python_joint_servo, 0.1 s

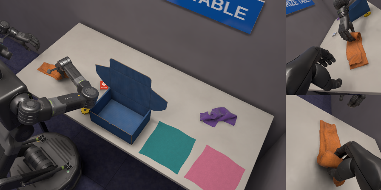R joints 70 11 -87 94 65 -54 4, 391 131 829, 0 -3 -100, 20 98 -3, 12, tips 15 33 124, 21 60 125, 4 61 125, -13 57 122, -28 58 109. L joints 30 100 -55 105 164 -41 -98, 362 390 908, 19 -28 -94, -53 77 -34, 50, tips 15 -14 125, 21 -79 125, 4 -80 125, -12 -80 122, -27 -82 109. Torso joints 282. Base. Camera -155 -1068 2297, 45 39 -81, 69 -72 4
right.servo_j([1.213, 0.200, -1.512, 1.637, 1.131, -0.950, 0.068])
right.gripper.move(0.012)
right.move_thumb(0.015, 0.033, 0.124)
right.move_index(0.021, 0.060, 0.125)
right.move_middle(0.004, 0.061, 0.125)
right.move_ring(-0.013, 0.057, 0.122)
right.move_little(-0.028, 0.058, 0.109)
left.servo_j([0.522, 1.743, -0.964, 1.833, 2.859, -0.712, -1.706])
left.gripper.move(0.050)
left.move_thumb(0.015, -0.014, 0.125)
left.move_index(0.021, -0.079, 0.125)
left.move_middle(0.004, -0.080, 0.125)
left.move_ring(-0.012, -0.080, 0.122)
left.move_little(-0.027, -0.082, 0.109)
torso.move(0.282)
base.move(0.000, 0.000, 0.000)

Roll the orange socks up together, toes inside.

right.servo_j([1.277, 0.107, -1.533, 1.544, 1.216, -1.072, 0.020])
right.gripper.move(0.000)
right.move_thumb(0.015, 0.035, 0.124)
right.move_index(0.021, 0.058, 0.125)
right.move_middle(0.004, 0.061, 0.124)
right.move_ring(-0.013, 0.056, 0.121)
left.servo_j([0.522, 1.743, -0.964, 1.834, 2.859, -0.711, -1.705])
left.move_index(0.021, -0.080, 0.125)
